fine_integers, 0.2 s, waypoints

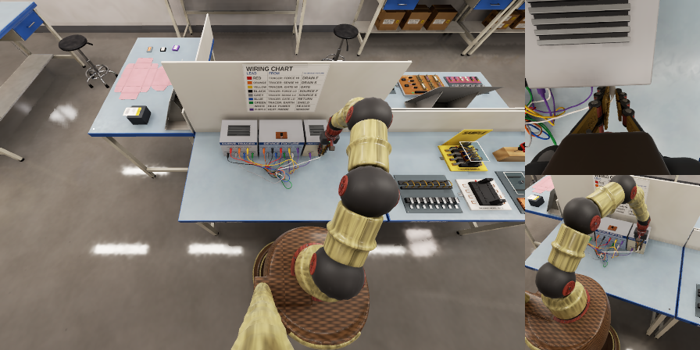R 690 -181 106, 3 0 -100, 1 -100 0, 11. Base. Head 0 63. Camera 42 189 1086, 45 0 -89, 0 -100 0
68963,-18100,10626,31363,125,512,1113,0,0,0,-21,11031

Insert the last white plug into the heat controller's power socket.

70441,-18089,11118,31362,188,635,8,6,4,1,-26,11030
